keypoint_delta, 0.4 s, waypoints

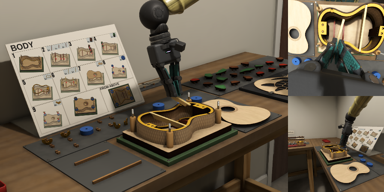R 73 437 1292, 22 95 -19, -87 11 -47, 5. Base. Camera 1437, -1 33 94, 100 4 0

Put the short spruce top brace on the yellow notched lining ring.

R530519478509498518524498516 B500500500
